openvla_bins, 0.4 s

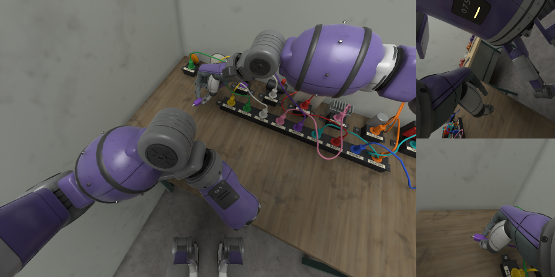R -20 -122 516, -33 61 72, -56 -74 37, 2, tips 15 34 124, 17 58 125, 6 45 63, -10 43 56. L 68 138 365, 38 28 88, -55 -69 46, 15, tips 15 -26 124, 15 -67 126, 6 -44 75, -10 -40 66. Base. Head 0 62. Camera 482, 0 -47 -88

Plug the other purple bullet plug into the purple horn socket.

151 115 96 151 123 74 0 128 128 128 128 128 128 128 128 128 128 128 128 128 128 128 128 128 128 38 128 128 128 128 128 128 128 128 128 128 128 128 128 128 128 128 128
